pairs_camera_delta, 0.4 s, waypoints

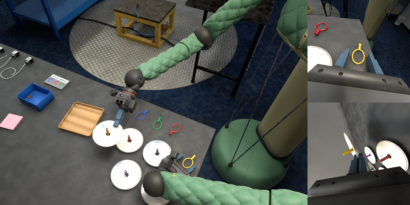R -149 89 932, -32 90 -28, 21 36 91, 3. L 134 242 929, 61 -12 78, 69 56 -46, 54. Camera 887, 0 -63 -77

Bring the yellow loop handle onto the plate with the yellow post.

R: position x=+0 y=+0 z=+0 rotation rx=-0.2 ry=+0.3 rz=-0.2 grip=-2 | L: position x=+0 y=+0 z=+0 grip=-39
